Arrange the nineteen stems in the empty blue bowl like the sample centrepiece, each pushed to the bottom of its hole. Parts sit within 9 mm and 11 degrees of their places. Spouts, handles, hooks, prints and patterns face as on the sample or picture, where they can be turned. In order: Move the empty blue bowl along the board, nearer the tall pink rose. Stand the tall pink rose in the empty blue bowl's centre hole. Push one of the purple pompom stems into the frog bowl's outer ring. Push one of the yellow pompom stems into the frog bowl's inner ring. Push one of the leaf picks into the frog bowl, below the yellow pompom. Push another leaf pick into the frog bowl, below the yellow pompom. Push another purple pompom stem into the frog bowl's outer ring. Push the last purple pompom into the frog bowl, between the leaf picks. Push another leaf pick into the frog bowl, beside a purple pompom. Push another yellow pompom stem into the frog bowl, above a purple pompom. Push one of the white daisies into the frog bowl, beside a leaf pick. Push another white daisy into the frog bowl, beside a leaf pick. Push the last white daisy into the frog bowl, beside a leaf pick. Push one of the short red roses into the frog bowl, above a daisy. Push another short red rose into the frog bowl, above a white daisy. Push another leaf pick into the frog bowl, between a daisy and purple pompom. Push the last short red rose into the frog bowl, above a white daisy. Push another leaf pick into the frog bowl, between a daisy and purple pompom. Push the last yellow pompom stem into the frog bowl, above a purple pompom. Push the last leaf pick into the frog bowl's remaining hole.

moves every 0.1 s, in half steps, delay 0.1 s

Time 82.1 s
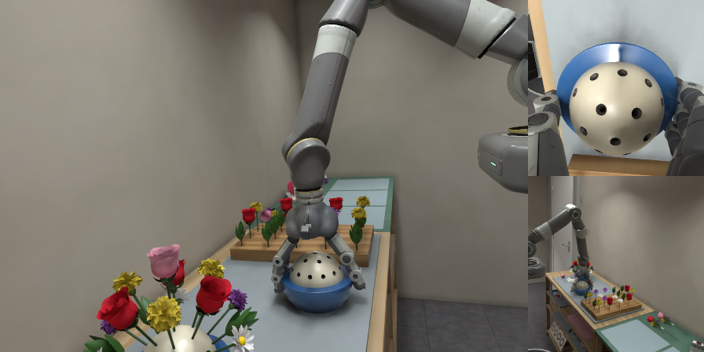C509 R519590442502600499405503531152t500409677i530580678m500586677r470580678e561433455

hold
hold
R502486501500500500500
hold
hold
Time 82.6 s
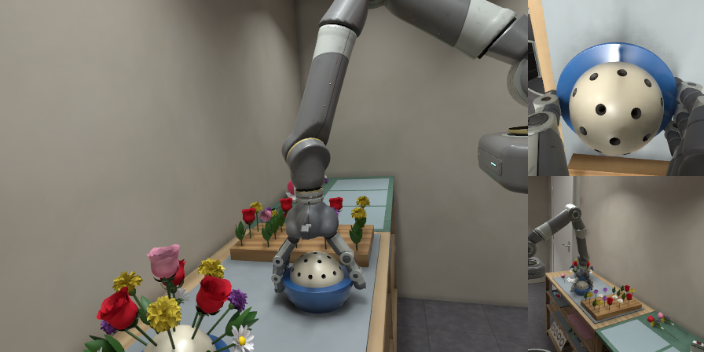C509 R519590442502600499405502531152t500409676i530580678m500586677r470580678e561433455

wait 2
R501498498t500514505i500492502m500490503r500493502
Rt500501500i500499500m500499500r500499500
R503498499t500499500i500501500m500501500r500501500
Rt500498499i500503500m500502500r500502500
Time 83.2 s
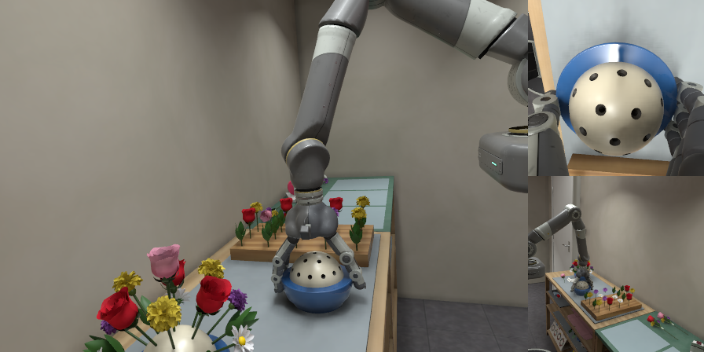C509 R519590442502600499405502531152t500408676i530581678m500587676r470581678e561433455

Rt500497499i500504501m500503501r500504501
Rt500493497i500505501m500508499r500506501
Rt500489494i500515496m500511496r500516495
Rt500494496i500512495r500513495
